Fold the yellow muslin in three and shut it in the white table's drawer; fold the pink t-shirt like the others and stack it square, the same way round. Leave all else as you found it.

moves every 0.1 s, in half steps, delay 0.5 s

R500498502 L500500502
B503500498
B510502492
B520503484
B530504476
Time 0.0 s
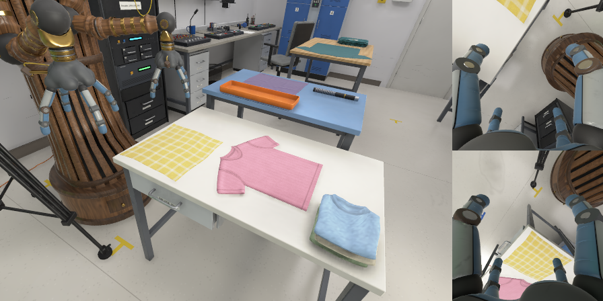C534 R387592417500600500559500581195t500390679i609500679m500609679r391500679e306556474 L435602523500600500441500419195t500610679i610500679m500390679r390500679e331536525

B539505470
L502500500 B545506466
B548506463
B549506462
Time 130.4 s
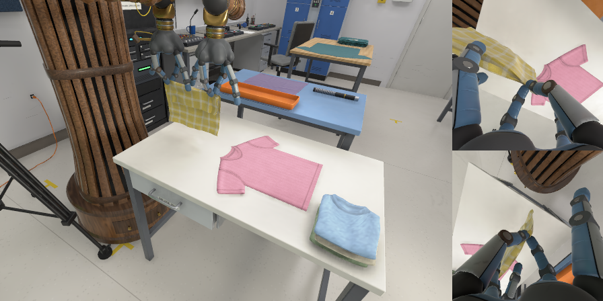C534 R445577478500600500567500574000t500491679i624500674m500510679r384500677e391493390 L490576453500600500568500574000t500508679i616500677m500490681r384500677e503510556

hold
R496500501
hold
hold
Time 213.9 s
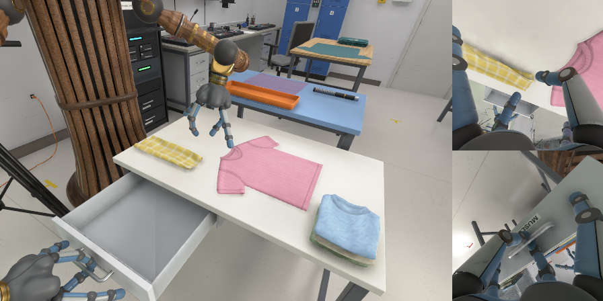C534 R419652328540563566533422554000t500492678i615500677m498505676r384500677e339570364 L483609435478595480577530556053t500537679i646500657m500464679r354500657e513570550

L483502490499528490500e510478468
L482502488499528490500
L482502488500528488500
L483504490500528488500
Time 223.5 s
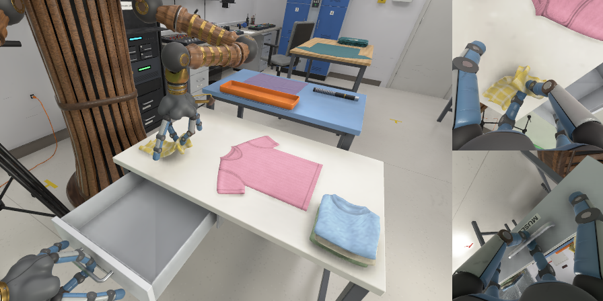C534 R419652328540563567533422554000t500492678i615500677m498505675r384500677e339570364 L463612424500600500587500451000t500507678i616500677m499488678r379500676e519549512

L482466513e504462487
L482466513e508438487
L482468513e505456489
L482466513e501474490
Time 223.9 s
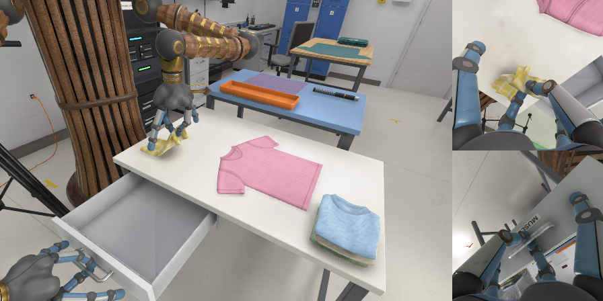C534 R419652328540563567533422554000t500492678i615500677m498505675r384500677e339570364 L459604426500600499587500451000t500507678i616500677m499488678r379500676e520545510

L480466513e498484488
L479464511
L477462509
L475462509
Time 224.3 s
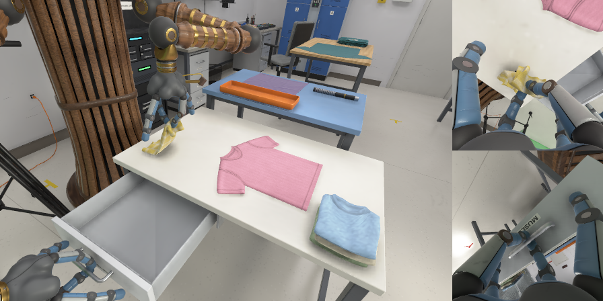C534 R419652328540563567533422554000t500492678i615500677m498505675r384500677e339570364 L455597429500600500587500451000t500507678i616500677m499488678r379500676e521537508

L475464509e498458482
L477466509e498434484
L477468507e498448486
L480472503
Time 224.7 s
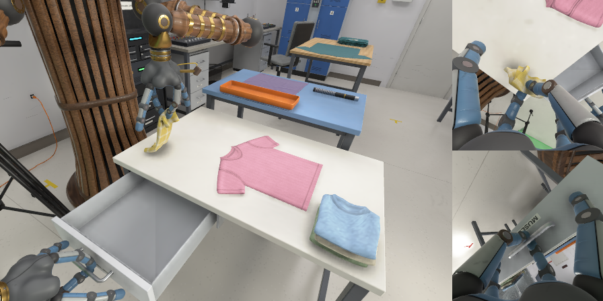C534 R419652328540563567533422554000t500492678i615500677m498505675r384500677e339570364 L450590431500600500587500451000t500507678i616500677m499488678r379500676e521532506

L484478500
L485484496
L485486490
L482488484
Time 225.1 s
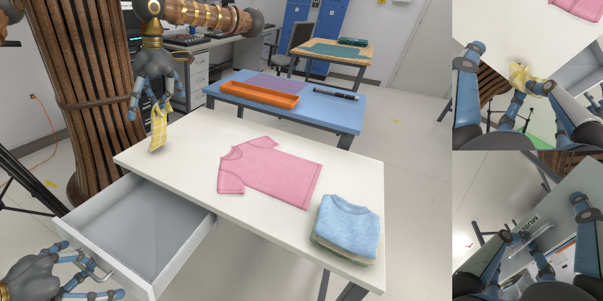C534 R419652328540563567533422554000t500492678i615500677m498505675r384500677e339569364 L445582432500600500587499451000t500507678i616500677m499488678r379500676e521522502

L479490479
L478492475
L480494474
L480496474
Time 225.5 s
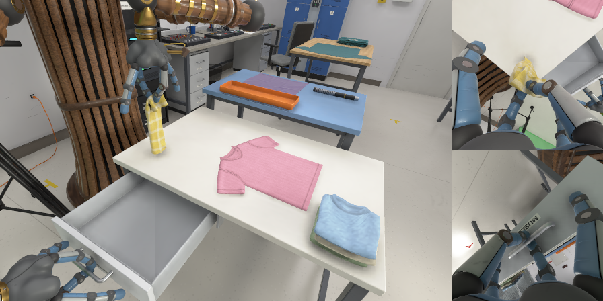C534 R419652328540563567533422554000t500492678i615500677m498505675r384500677e339570364 L441577432500600500587500451000t500507678i616500677m499488678r379500676e520518499

L481496476
L485496480e487494476
L490498485
L493498491
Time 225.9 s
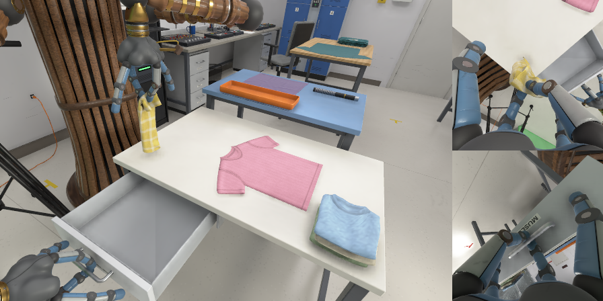C534 R419652328540563566533422554000t500492678i615500677m498505675r384500677e338570364 L437575427500600500587500451000t500507678i616500677m499488678r379500676e517516492

L495498495
hold
hold
hold
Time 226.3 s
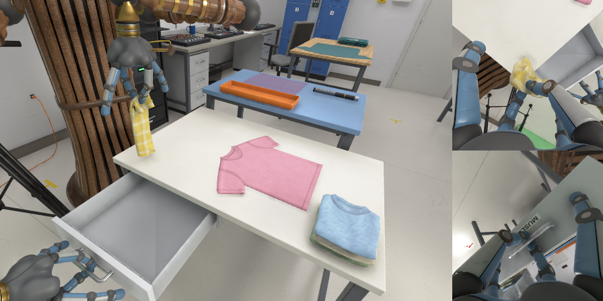C534 R419652328540563567533422554000t500492678i615500677m498505676r384500677e338570364 L433574421500600500587500451000t500507678i616500677m499488678r379500676e514515485

hold
hold
hold
L501498504
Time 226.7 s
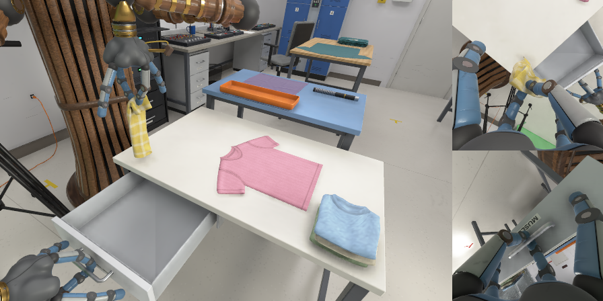C534 R419652328540563567532422554000t500492678i615500677m498505676r384500677e338570364 L432574419500600500587500451000t500507678i616500677m499488678r379500676e513515483

hold
hold
hold
hold
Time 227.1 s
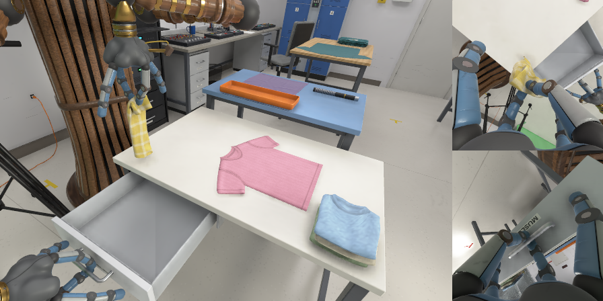C534 R419652328540563567533422554000t500492678i615500677m498505676r384500677e338570364 L432574419500600500587500451000t500507678i616500677m499488678r379500676e513515483

Li494500502r499500499
Li491500503r501500500
Li488500504r508500504
Li489500503r510500504
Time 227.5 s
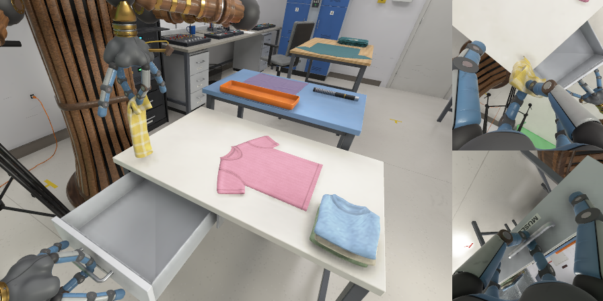C534 R419652328540563567533422554000t500492678i615500677m498505676r384500677e338570364 L432574419500600500587500451000t500507678i616500677m499488678r379500676e513515483

Li491500502
Li493500501r505500502
Li493500501r506500502
Li493500501
Li494500500
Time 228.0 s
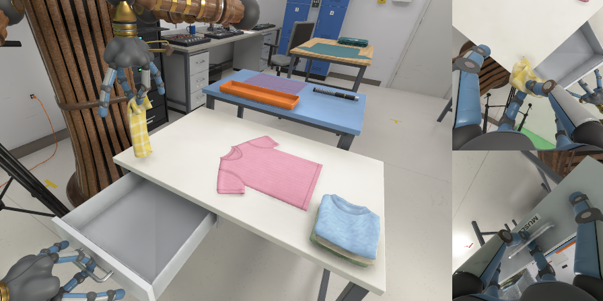C534 R419652328540563567533422554000t500492678i615500677m498505676r384500677e338570364 L432574419500600500587500451000t500507678i606500680m499488678r383500677e513515483

Li495500500r503500500
Li495500500r503500500
Li495500500r504500500
Li495500499r505500501
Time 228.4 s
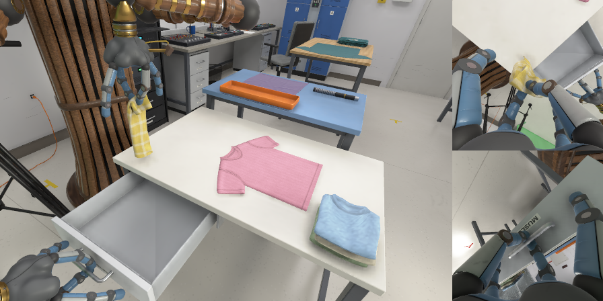C534 R419652328540563567533422554000t500492678i615500677m498505676r384500677e338570364 L432574419500600500587500451000t500507678i596500682m499488678r392500681e513515483

L500500500i496500499r505500501
L498500498i496500499r505500500
L495498493500502498500i495500499r504500500
L494498489i495500499r504500500
L492498483498502498500i495500499r505500500
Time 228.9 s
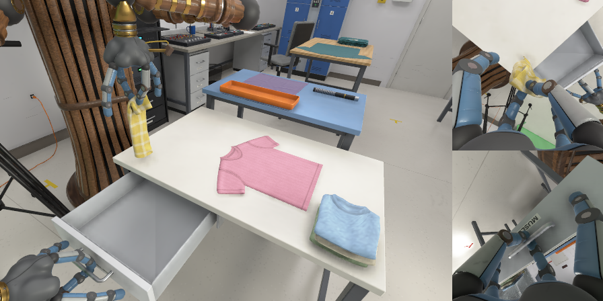C534 R419652328540563567533422554000t500492678i615500677m498505676r384500677e338570364 L432574419500600500587500451000t500507678i588500682m499488678r398500681e513515483

L489498479498504498500i495500499r505500500
L487498478498504498500r505500500
L486498474498504498500r505500500
L486498470497506496500r505500500
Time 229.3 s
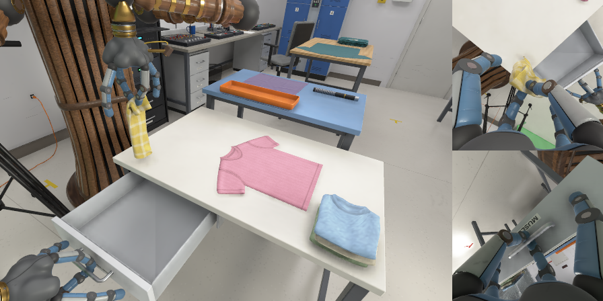C534 R419652328540563566533422554000t500492678i615500677m498505675r384500677e338570364 L431574418500600500587500450000t500507678i582500681m499488678r404500682e512515482

L486500470497506496500r505500499e478492469
L484500470497506496500r504500499e482492474
L486500470497506496500r504500499e478498471
L486498468498506498500r505500499e480500474
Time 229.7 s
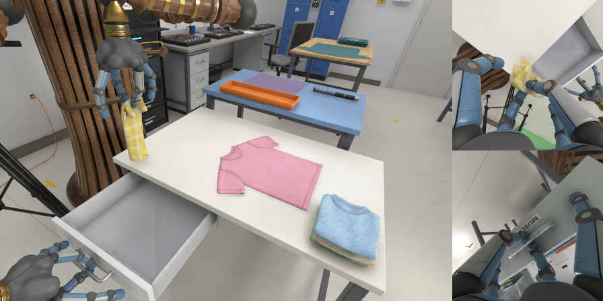C534 R419652328540563566533422554000t500492678i615500677m498505676r384500677e338570364 L429574413502600499585498448000t500508679i576500679m499489678r410500682e509515477

L486498468498506498500r505500499
L486500472497504496500r505500499
L486498472495506497500r505500499
L488498471495506497500
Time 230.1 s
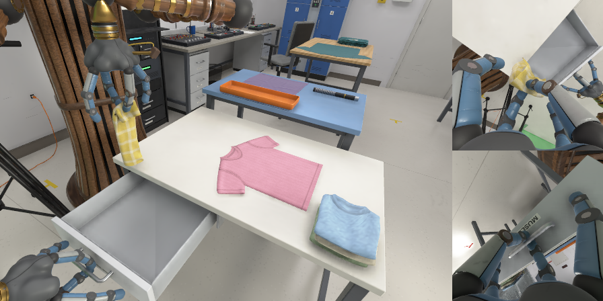C534 R419652328540563566532422554000t500492678i615500677m498505675r384500677e339569364 L426574405504600498583495444000t500508679i576500679m499489678r416500681e505513471

L488498471497506496500
L488500471497506496500
L488502473497506496500
L488504473497506496500m501535473
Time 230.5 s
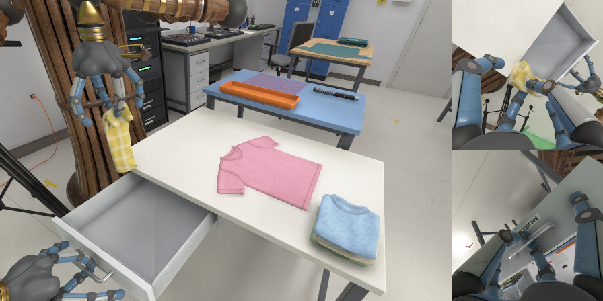C534 R419652328540563566533422554000t500492678i615500677m498505676r384500677e338570364 L423574398506600497580493441000t500508679i576500679m499489678r422500680e500512464

L488510471497508494500e475494477
Re514494500 L488516469495508493500
L488522469495508495500
L490528473497510494500
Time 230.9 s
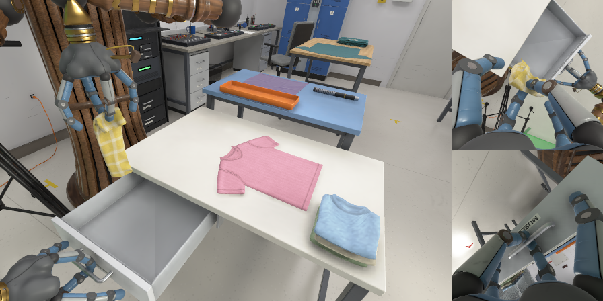C534 R419652328540563566533422554000t500492678i615500677m498505676r384500677e338570364 L420574390509599495577490437000t500508679i576500679m499489678r425500679e495511459

L493532477497510494500
L494530485495508495500
L495530493495508493500
L498530498497506494500
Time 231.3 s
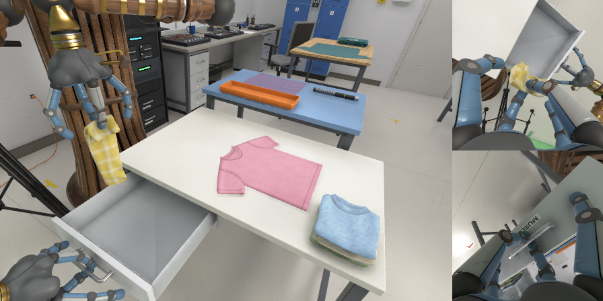C534 R419653328540563567533422554000t500492678i615500677m498505675r384500677e338570364 L418577383513599493573486433000t500508679i576500679m499489678r425500679e489510454

L498530500497506496500
L498532502497504496500
L499532504497504496500
L499530504500504498500
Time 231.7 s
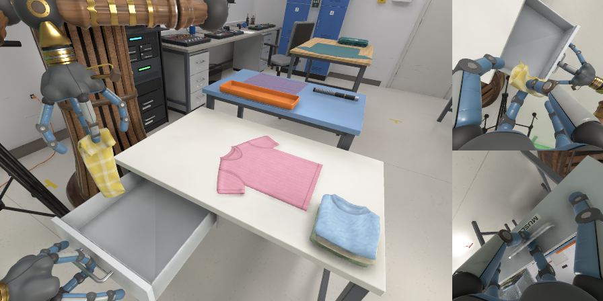C534 R419652327540563567533422554000t500492678i615500677m498505675r384500677e338569363 L416584377517598491567482428000t500508679i576500679m499489678r425500679e485513450

L501528504500504498500
L499526504498504498500e495510497
L497524505498504498500
L499520504500502498500
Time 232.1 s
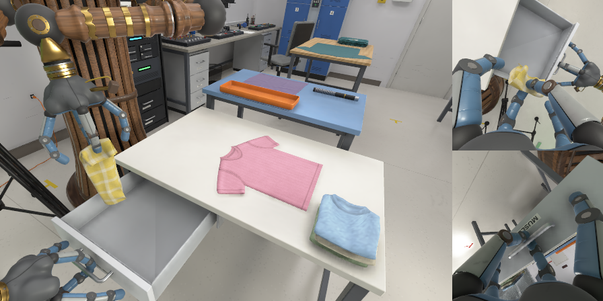C534 R419652328540563566533422554000t500492678i615500677m498505675r384500677e338569363 L416592376520597489564478426000t500508679i576500679m499489678r425500679e484516449

L499516504500502498500
L499510504
L499504504
L500500502
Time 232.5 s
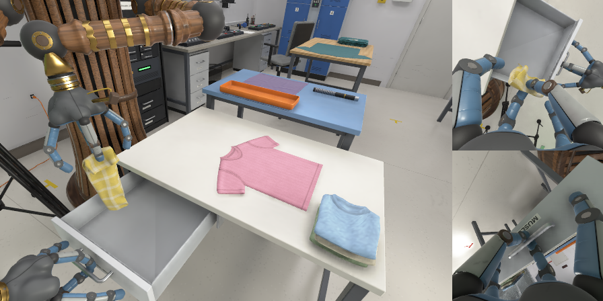C534 R419652328540563566533422554000t500492678i615500677m498505675r384500677e338569363 L416598377521597488561477424000t500508679i576500679m499489678r425500679e483519448

hold
hold
hold
hold
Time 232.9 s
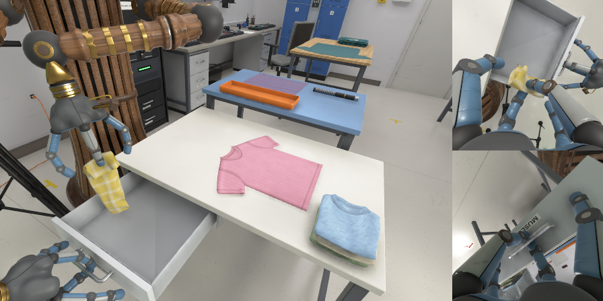C534 R419652327540563567533422554000t500492678i615500677m498505675r384500677e338569363 L415603377522597487559476423000t500508679i576500679m499489678r425500679e482521448

hold
L499500504
L495502507
L489506510
L487510512
L489514512
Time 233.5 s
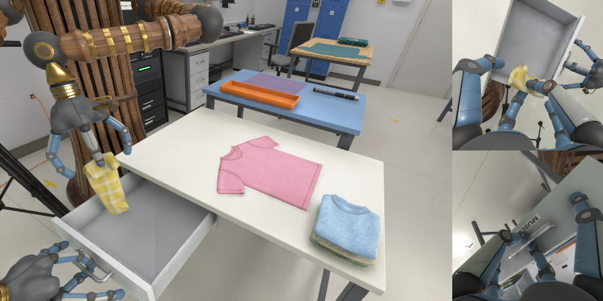C534 R419652328540563567533422554000t500492678i615500677m498505675r384500677e338569363 L415603377522597487559476423000t500508679i576500679m499489678r425500679e482521448

L493518509
L498522502
L506524497498498498500
L512524496
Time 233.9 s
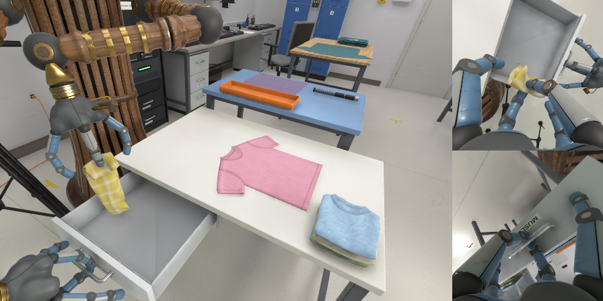C534 R419652328540563567533422554000t500492678i615500677m498505675r384500677e338569363 L414604378522597487559476423000t500508679i576500679m499489678r425500679e482522447

L514524496498498498500e500506500
L517522494496496499500e500504500
Re519494504 L517518492495494497500e500512502
L519516491495494497500
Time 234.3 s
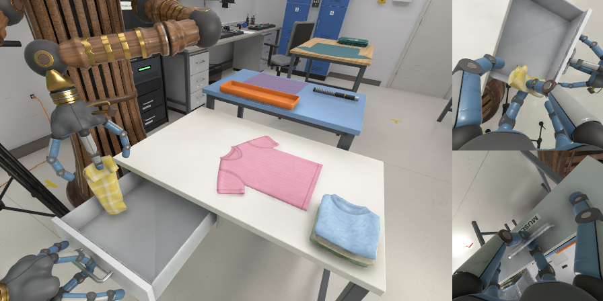C534 R419652328540563566533422554000t500492678i615500677m498505675r384500677e338569363 L412608379523597487559476423000t500508679i576500679m499489678r425500679e481525447

L519516491495494497500
L519516491496494499500
L521512489496494499500
L525512489494494497500
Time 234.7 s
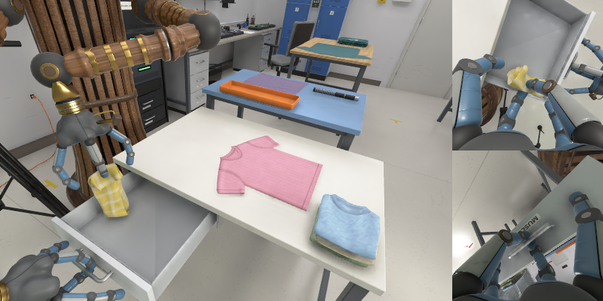C534 R419652328540563566532422554000t500492678i615500677m498505675r384500677e337570363 L415614377524596486561474425000t500508679i576500679m499489678r425500679e481526447

L525512491494494497500
L523512491495494497500
L523514489495494497500
L523514489495494497500
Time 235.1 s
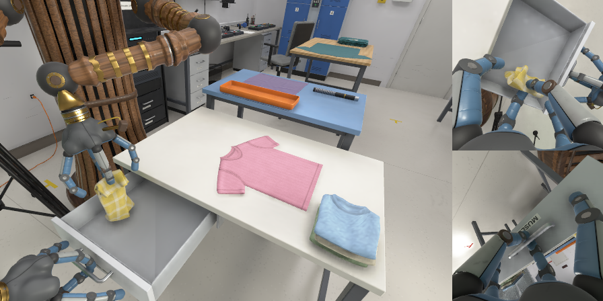C534 R419652328540563566533422554000t500492678i615500677m498505675r384500677e338569363 L420618375527595485564470429000t500508679i576500679m499489678r425500679e482529447

L523514491495494497500
L521516491494494497500e498508500
L521516491494492497500e498508500
L519516491494492499500e498512500
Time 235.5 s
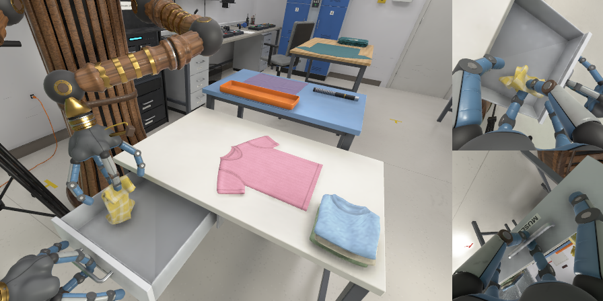C534 R419652328540563566533422554000t500492678i615500677m498505675r384500677e338569363 L425621372530594483566466433000t500508679i576500679m499489678r425500679e482531448

L517516492494494499500e498514500
L519516491494494497500e498512500
L521518491494492497500
L519518491494492497500
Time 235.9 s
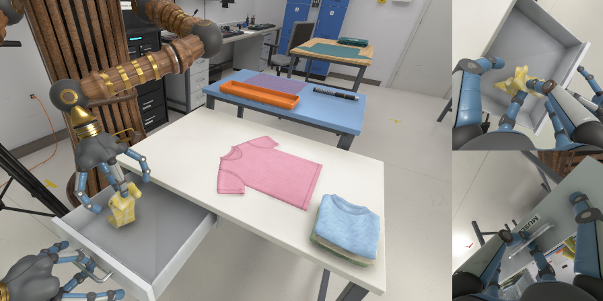C534 R419652327540563566533422554000t500492678i615500677m498505675r384500677e338569364 L430625369533592481569463438000t500508679i576500679m499489678r425500679e483532449

L517518492494494497500
L517518492494494499500
L517516494494494499500
L516514496495494497500
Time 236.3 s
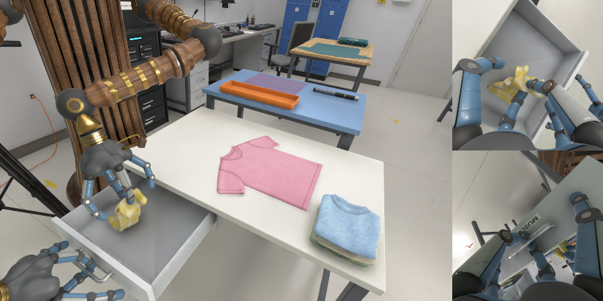C534 R419652327540563566533422554000t500492678i615500677m498505675r384500677e338569363 L435629366536591479571459443000t500508679i576500679m499489678r425500679e483534449

L512512496
L506508497498498498500
L504504499
L502500502498498500500
